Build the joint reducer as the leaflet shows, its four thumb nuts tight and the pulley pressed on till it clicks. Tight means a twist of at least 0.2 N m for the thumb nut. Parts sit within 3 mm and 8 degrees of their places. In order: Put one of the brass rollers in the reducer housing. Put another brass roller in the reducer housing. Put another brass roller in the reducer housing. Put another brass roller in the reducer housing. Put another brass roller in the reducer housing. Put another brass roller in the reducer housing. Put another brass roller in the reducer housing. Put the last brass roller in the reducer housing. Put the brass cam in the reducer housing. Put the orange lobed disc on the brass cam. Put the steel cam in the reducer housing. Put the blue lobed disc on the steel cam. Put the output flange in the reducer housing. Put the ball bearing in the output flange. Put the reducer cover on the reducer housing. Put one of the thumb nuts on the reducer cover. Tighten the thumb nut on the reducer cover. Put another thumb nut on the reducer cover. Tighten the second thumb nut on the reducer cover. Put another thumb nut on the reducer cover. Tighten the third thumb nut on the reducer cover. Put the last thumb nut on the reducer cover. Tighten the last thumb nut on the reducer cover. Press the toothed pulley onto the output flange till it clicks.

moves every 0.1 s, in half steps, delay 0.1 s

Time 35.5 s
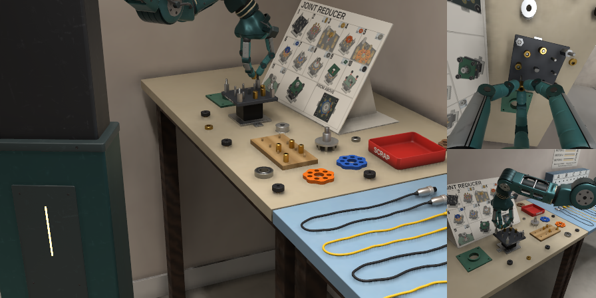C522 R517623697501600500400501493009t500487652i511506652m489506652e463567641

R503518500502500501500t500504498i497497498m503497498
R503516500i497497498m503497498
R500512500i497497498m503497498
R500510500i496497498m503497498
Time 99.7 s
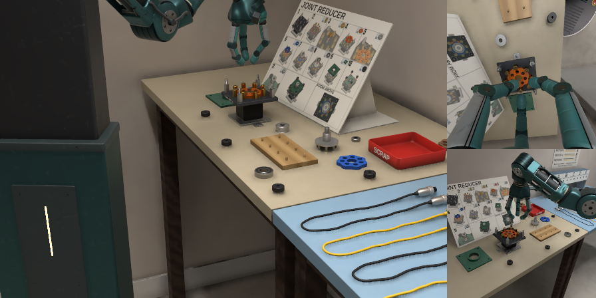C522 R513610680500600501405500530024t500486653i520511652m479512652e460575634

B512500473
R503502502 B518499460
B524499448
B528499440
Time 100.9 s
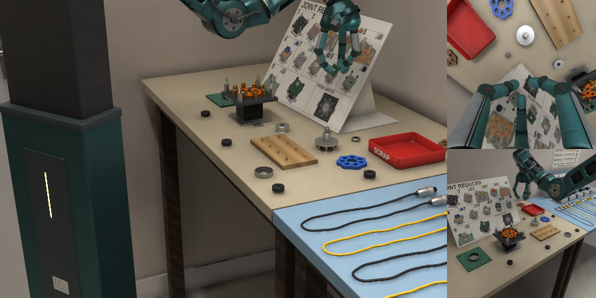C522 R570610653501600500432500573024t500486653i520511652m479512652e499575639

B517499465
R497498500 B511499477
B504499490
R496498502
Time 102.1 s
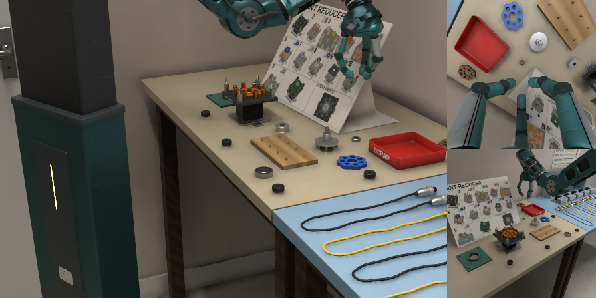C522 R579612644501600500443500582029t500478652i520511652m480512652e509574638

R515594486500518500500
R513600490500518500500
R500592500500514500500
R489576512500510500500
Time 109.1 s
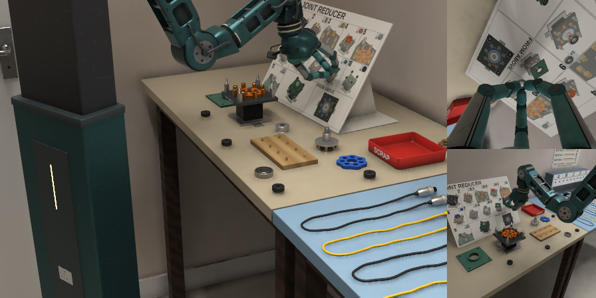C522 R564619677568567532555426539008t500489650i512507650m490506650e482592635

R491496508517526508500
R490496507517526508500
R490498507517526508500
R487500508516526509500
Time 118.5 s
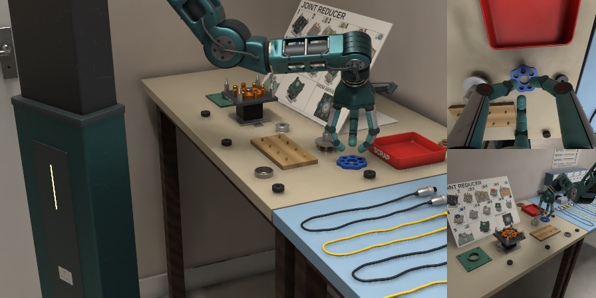C522 R570643611500600500478500402028t500484653i522513653m478513653e501583607

R500524500
R501522498
R501520498
R500518500
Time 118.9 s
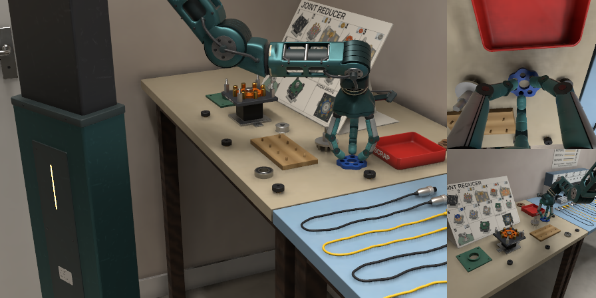C522 R570648610500600500478500402028t500484653i522513653m478513653e501583607

R500512500
R499508502500498500500i502501501
Ri503502502m501499500
Ri505503502
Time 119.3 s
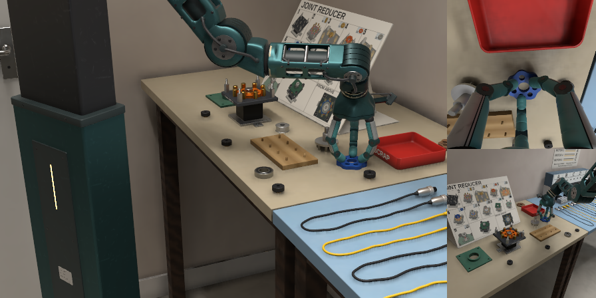C522 R570649610501600499479500402027t500484653i521512652m478513653e502582607

R499504502i506504503m502499499
R499492502i507504504
R499478502i507504503m501500499
R500468500i503502501m499500500
R497468500i497498499
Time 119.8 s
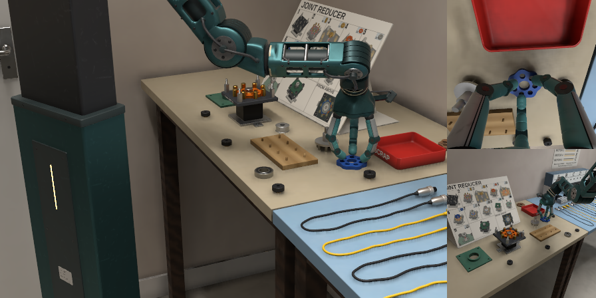C522 R570647611501600500479500402030t500484653i526515655m479512652e501583607

R497480500i495497498
hold
hold
hold
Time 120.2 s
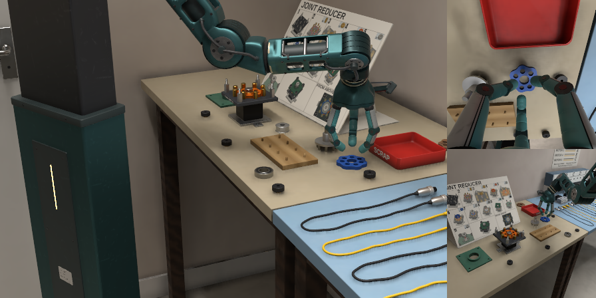C522 R570643611501600500479500402028t500484653i523513653m479512652e501583607

hold
hold
hold
hold
hold
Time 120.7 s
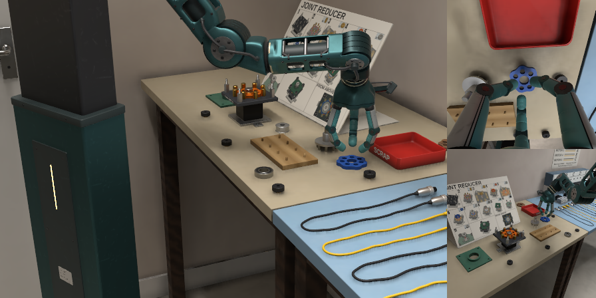C522 R570643611501600500479500402028t500484653i522513653m479512652e501583607

hold
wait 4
R500510500500498500500
R500520500500496500500
R500522500500496500500
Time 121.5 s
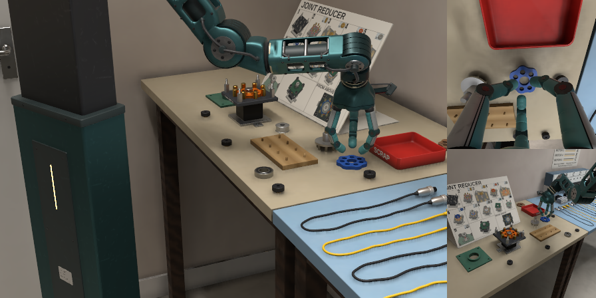C522 R570644611501600500480500402028t500484653i522513653m479512652e501583607

R500522500500496500500
R500522500
R500520500
hold
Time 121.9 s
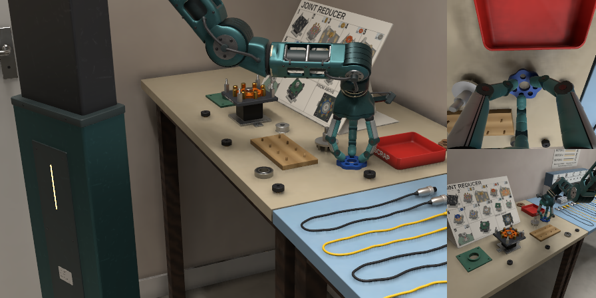C522 R570649611500600500482500402028t500484653i522513653m479512652e502582607

R500504500
Rt500499500m498501501
Ri502501500m497501502
Rt500502500i498499500m501499501
Rt500504500i496498500m503498500
Rm504498500
Rt500505500i496498500m504498500
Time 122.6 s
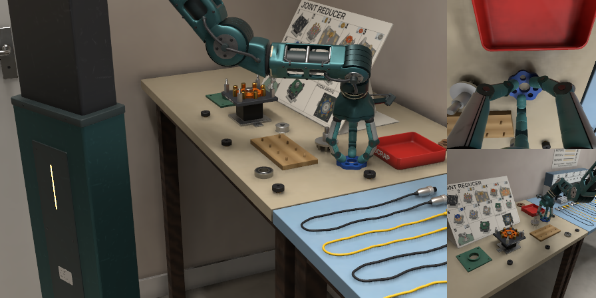C522 R570650611501600500482500402024t500486652i520512652m480512652e502582607

Rt500501500i499499500m501500500
Rt500504498i493496497m506496497
Rt500504497
Ri493496496
Rt500504498i492495496m508495497
Rt500505498i490494496m509495496
Rt500506497i489494495m510494495
Rt500507496i488493494m511494494
Rt500508496i487493494m512493494
Rt500509495i486492493m513492493
Ri485491492m514492493
R500500500
R500490500
R496478502502504501500
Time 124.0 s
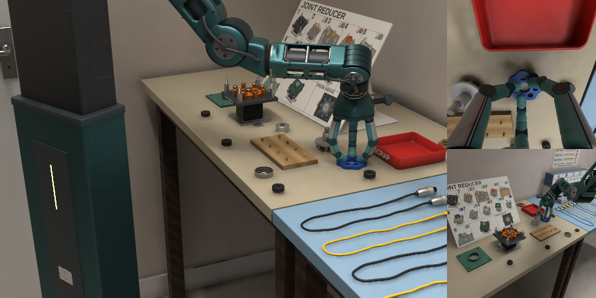C522 R570650611501600500482500402020t500489651i519511652m481511652e502582607

R484466511500506500500
R469460524500504500500
R451454538500504500500
R439450547500504500500
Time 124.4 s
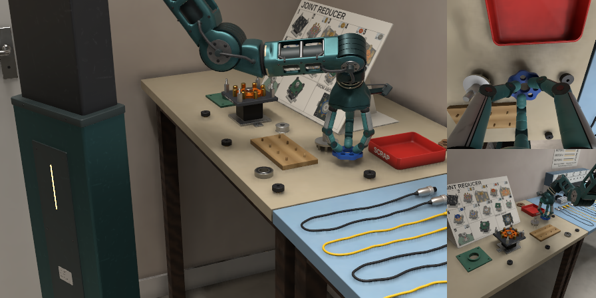C522 R567643613501600500479500402019t500489651i519511652m481511652e497586608

R431448551499504502500
R429446554500506503500
R430446555
R430448555502504501500
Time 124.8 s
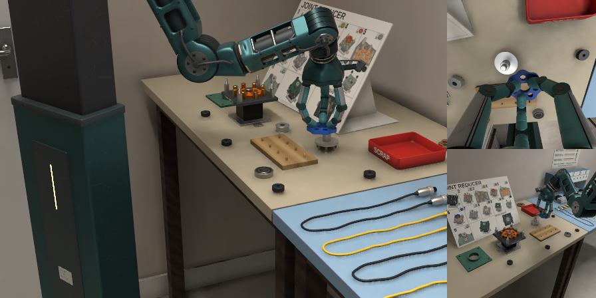C522 R554633622501600499476500403019t500489651i519511652m481511652e484593614

R433454562
R437462573499500502500
R444476583499494502500
R451490591502490501500
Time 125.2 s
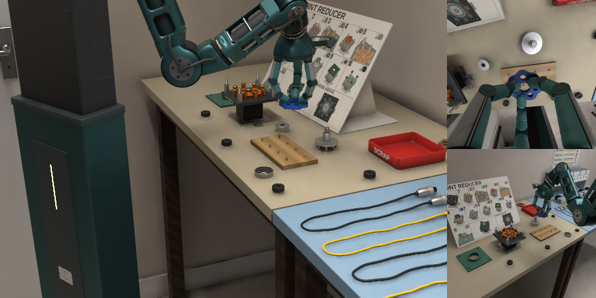C522 R537621638501600499474500403019t500489651i519511652m481511652e475596618

R459498594502490501500
R460500595502488501500
R460500595502488501500
R460502595502488501500
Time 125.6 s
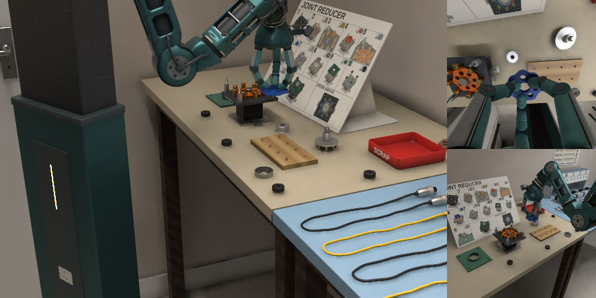C522 R527620658501600499482499402019t500489651i519511652m481511652e471597624

R460502595502488501500
R461502594500488500500
R465502586501490498500
R470506573503492500500
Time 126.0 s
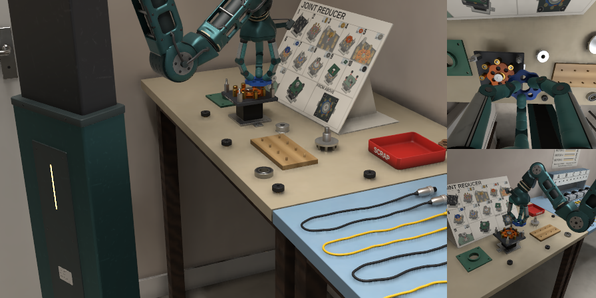C522 R518620679500600499491499400019t500489651i519511652m481511652e470597630

R481516548
R489522524502502501500
R496516509
hold
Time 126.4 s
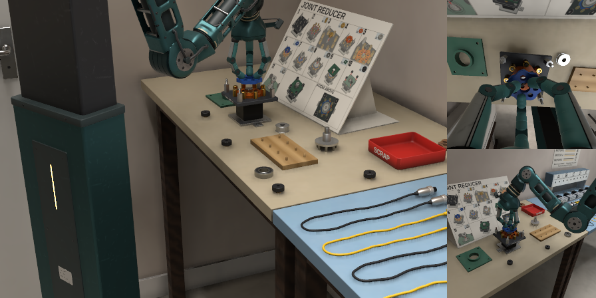C522 R514623691500600499494499400019t500489651i519511652m481511652e469596634

R501500498
hold
hold
R501508498501502498500
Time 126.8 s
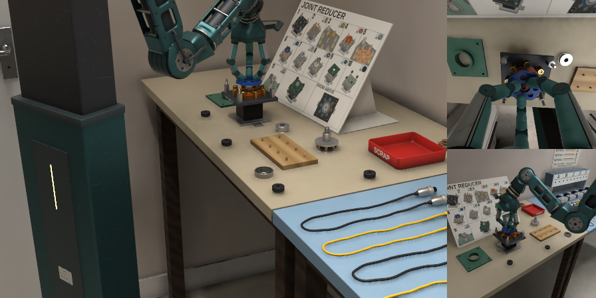C522 R514624691500600500493500400019t500489651i519511652m481511652e469596633

R501516498501504498500
R500514497
R498510499
R500508500
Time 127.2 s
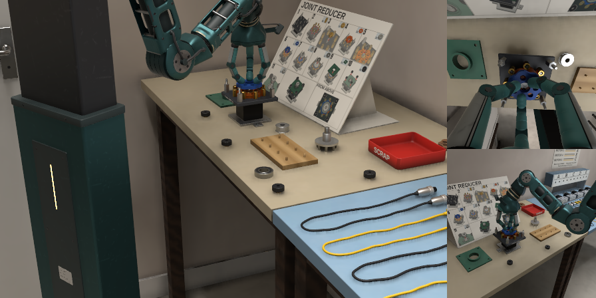C522 R514626690501600500492500400019t500489651i519511652m481511652e468597632

R500508500
R500508500
R500508500
hold
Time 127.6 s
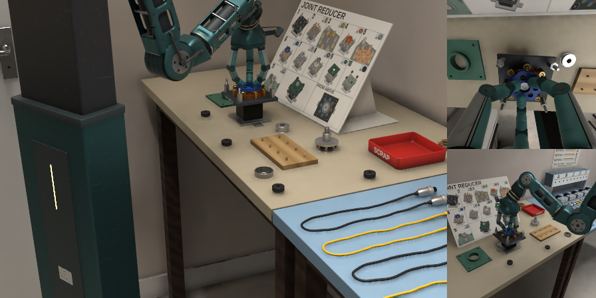C522 R514628690501600500491500400019t500489651i519511652m481511652e467597632

hold
hold
R502504501
R502510501
hold
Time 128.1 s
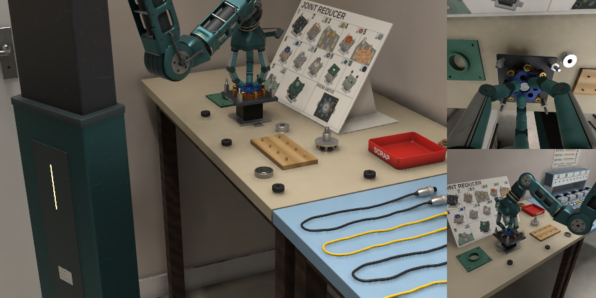C522 R514629690501600500492500400019t500489651i519511652m481511652e467597631

hold
hold
Rt500496500i503502500m497502500
Rt500495500i504502500m496502500
Rt500495500
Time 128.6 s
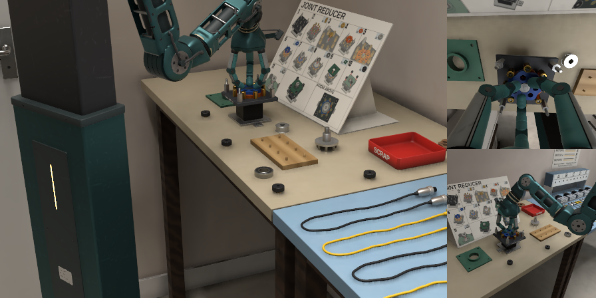C522 R514630691501600500492500400019t500489651i519511652m481511652e467597631

R500502500t500498500i502501500
Rt500501500m501500500
Rt500502500i500500501m502499500
Ri499499501m503498500
Ri497499501m502499501
R500500500
hold
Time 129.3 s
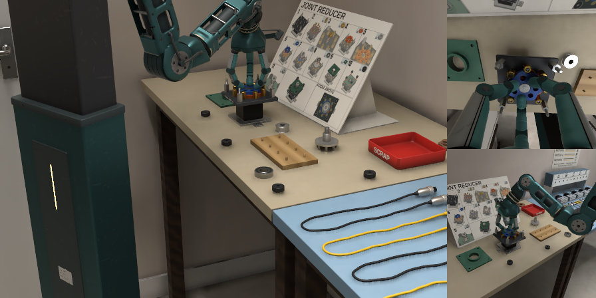C522 R514630691501600500492501400023t500487651i520511653m480512652e467597631

Ri499500500m500500499
Ri500500499
R500500500i502501499m498501499
R500490500500498500500i503502499m498501499
R502478497500496500500m499501500
R515472484t500500501i501500500m500500501
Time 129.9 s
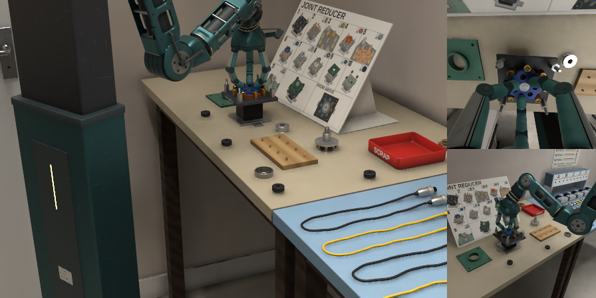C522 R514629690501600500492500400025t500487651i521512652m479512652e467597631

R529472465i499499500m501499501
R544476445
R556478430
R562480422499502502500
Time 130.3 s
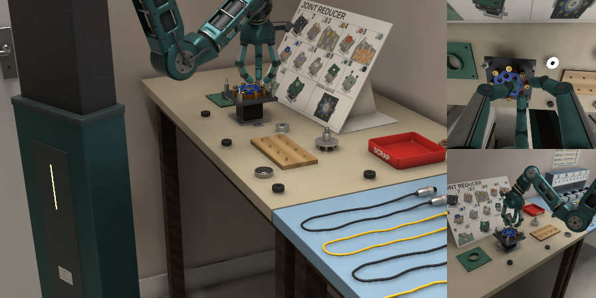C522 R520624683501600501493501400025t500487652i521512652m479512652e470596631

R565484418499504502500t500499500
R566494417498504499500
R566506417
R563516417
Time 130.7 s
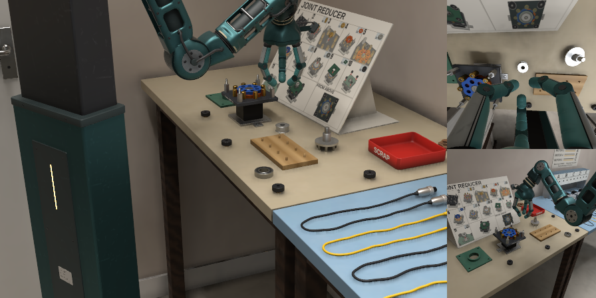C522 R534620666500600501491501400024t500486652i521512652m480512652e478595627

R562522419
R562526419
R561528420
R556528427
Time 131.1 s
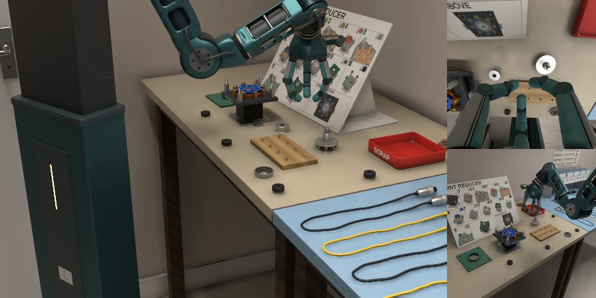C522 R548625647500600501491501400025t500486652i521512652m480512652e485593622

R547526438
R530528460498498499500
R515528481498494499500
R505518494
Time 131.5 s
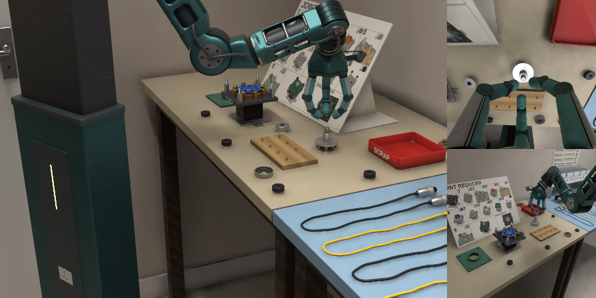C522 R558632634500600500492500400025t500486652i521512652m480512652e492589617

hold
hold
R498510499t500492500i499499500m501499500
R498522499
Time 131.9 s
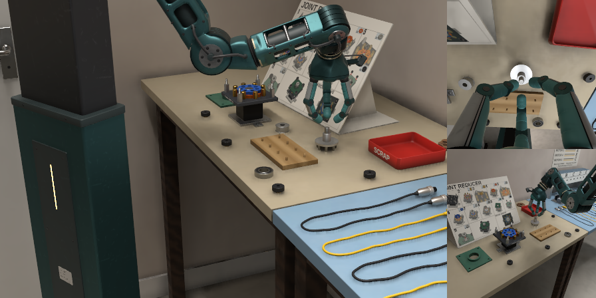C522 R558634633501600500494500400025t500486652i521512652m480512652e492589617

R498524499
R499520502
R499518502
R500520500
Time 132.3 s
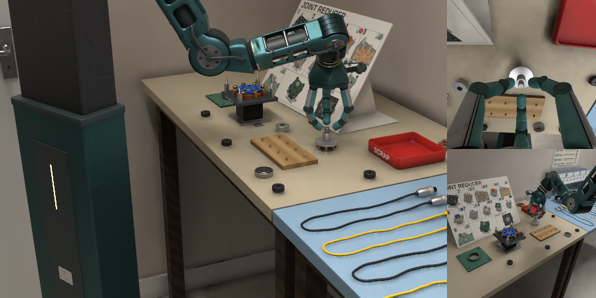C522 R558639633501600500494500400028t500478652i520511652m481511652e491590617

R500520500
R500518500502500501500
R500518500
R500516500
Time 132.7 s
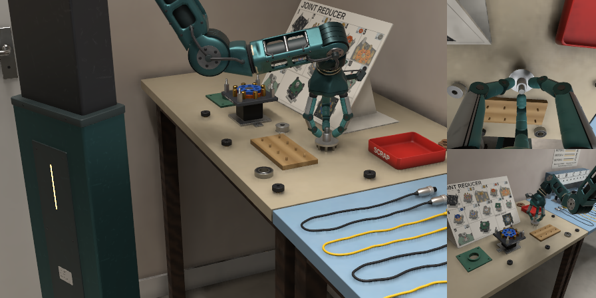C522 R558642633500600500494500400028t500478652i520511652m481511652e491590617

R500510500
hold
R500500500
hold
Rt500502500i499499500m502499500
Rt500504500i497498500m504498500
Rm504498500
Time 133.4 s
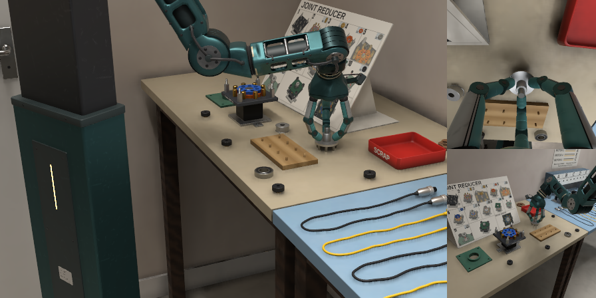C522 R558645633500600501494501400028t500478652i519511652m481511652e491590617

Rt500504500i497498500m504498500
Rt500504500i497498500m504498500
Rt500504500i497498500m504498500
Rt500499500i497498501m500500499
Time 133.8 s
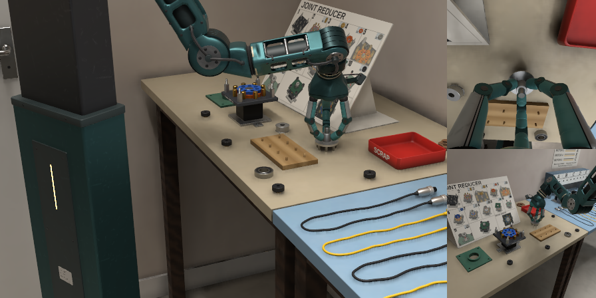C522 R558645633500600501494501400019t500483652i516509652m485509653e491590617

Rt500502499i499499499m503498498
Rt500505498i495497497m507496497
Rm507496497
hold
hold
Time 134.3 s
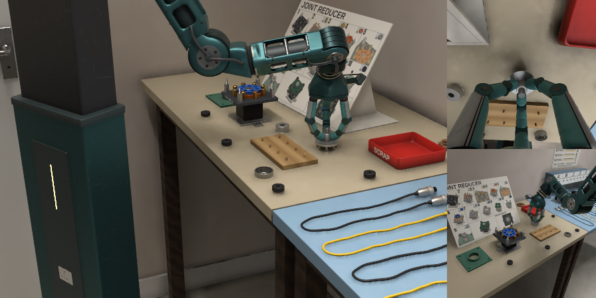C522 R558645633500600501493501400016t500484652i515509652m486508652e491590617

R499486502
R495474504
R481468518500496500500
R467464537500492500500
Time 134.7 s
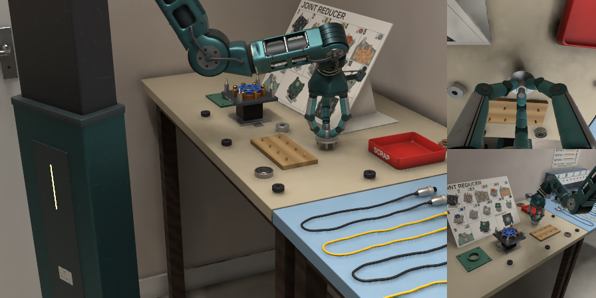C522 R558643633500600501493501400016t500484652i515508652m486508652e491590617

R452462554498488499500t500505498i494496497m507496497
R440462565500484500500t500506497
R434462573500480500500i493496496m508495496
R434462573499480502500
